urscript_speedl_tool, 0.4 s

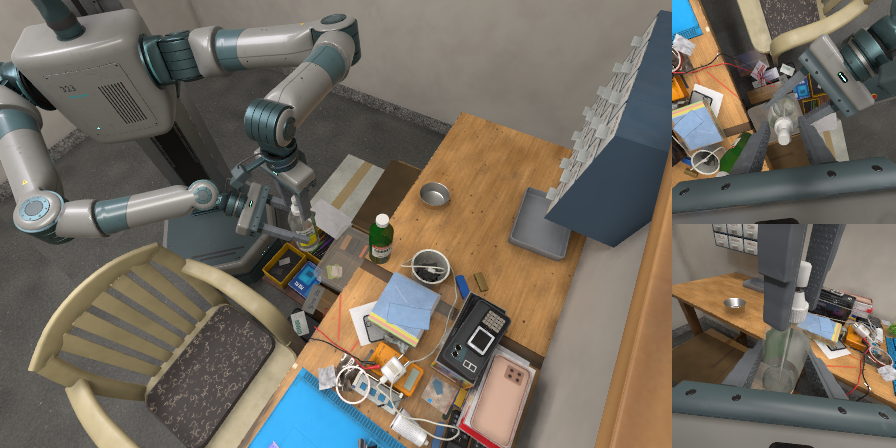R -128 741 438, 89 42 -14, -15 0 -99, 64. L -139 653 439, 0 100 0, -73 0 68, 49. Camera 884, -6 86 51, 100 7 0

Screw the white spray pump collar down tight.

speedl(in_tool([0.000, 0.000, 0.000, 0.00, 0.00, 0.00]), a=5) # right
rq_move(148) # right
speedl(in_tool([0.000, 0.000, 0.000, 0.00, 0.00, -2.03]), a=5) # left
rq_move(158) # left
